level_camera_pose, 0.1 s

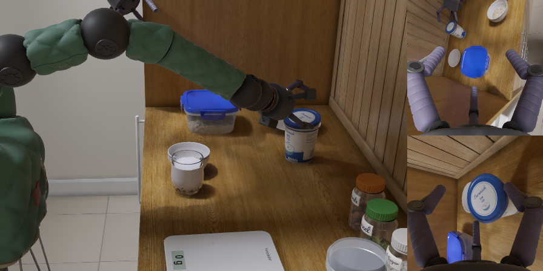R 256 576 1418, 64 44 63, 45 45 -77, 99. L -155 426 1658, 58 53 -62, -80 24 -55, 102. Camera 716, 1 42 91, 100 -2 0
R564644604564544563545545423099 L461606664558553438420524445102

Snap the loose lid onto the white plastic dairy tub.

R565645606561551560543543420093
